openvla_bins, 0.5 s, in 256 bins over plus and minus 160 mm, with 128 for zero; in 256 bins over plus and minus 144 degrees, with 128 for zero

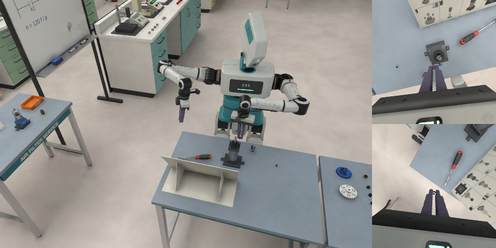R -31 -28 1695, -11 77 63, 21 63 -74, 9. L 330 74 1655, 4 75 66, -92 -24 32, 9. Base. Camera 1348, -3 -76 -65

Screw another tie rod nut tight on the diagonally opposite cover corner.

128 128 128 128 128 128 1 127 130 130 128 128 128 0 128 128 128
